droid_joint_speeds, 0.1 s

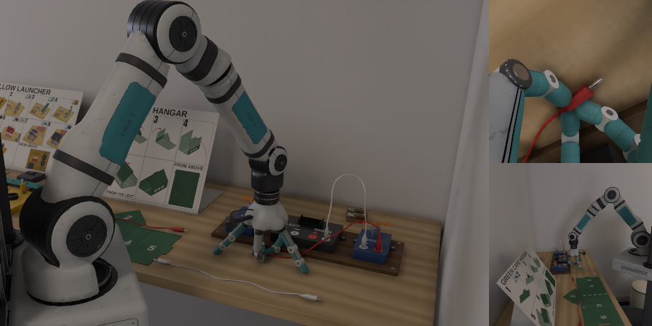R joints -24 29 113 0 38 -23, 505 202 -1, 0 0 -100, 68 73 0, 8, tips 0 -12 132, 109 -35 133, 7 10 132, -7 9 131, -109 -35 133. Torso joints 544. Base. Camera 42 -788 617, 36 87 -33, 93 -37 3

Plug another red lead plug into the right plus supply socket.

[0.00, 0.00, 0.00, 0.00, 0.00, 0.00, 1.00, 0.000, 0.000, 0.000, -0.015, 0.008, 0.013, 0.000, 0.000, 0.000, 0.014, 0.001, 0.007, 0.014, 0.009, 0.012, 0.000, 0.000, 0.000, 0.00]
